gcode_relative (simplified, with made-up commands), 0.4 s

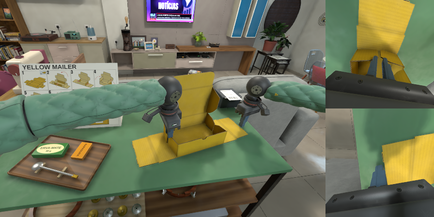R 826 -159 15, 0 0 -100, -41 91 0, 0. L 697 216 70, 12 -8 -99, 95 31 9, 15. Camera 248 258 498, 82 -2 -57, -1 -100 3

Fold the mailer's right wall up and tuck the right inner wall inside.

T1 G91 G1 X-3.5 Y6.2 Z-1.9 A0.8 B-0.8 C-0.1 S0.0
T2 G91 G1 X0.3 Y-0.9 Z0.0 A0.0 B0.0 C0.0 S14.3
